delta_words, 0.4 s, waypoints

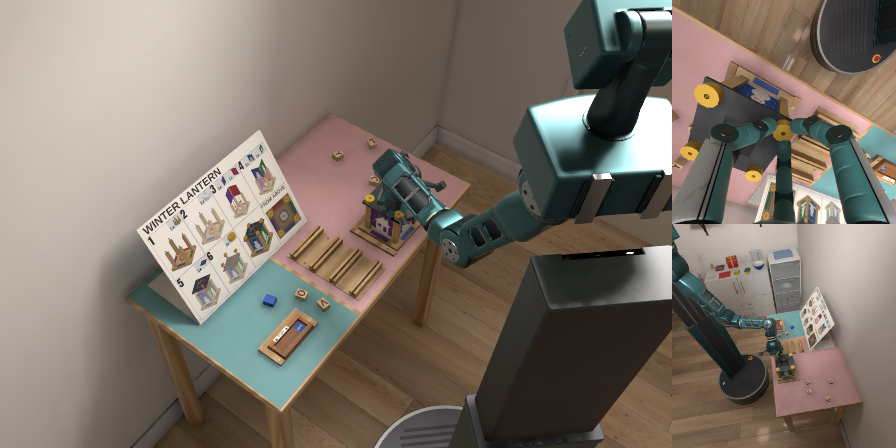R 178 1330 1112, 0 100 0, -61 0 -79, 20, tips 0 -19 152, 15 9 152, -16 9 152. Base. Camera 1469, 1 78 63, 100 -1 0

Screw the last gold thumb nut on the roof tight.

R right 0 cw 53 close 14t500505498i494496497m506496497 B500500500
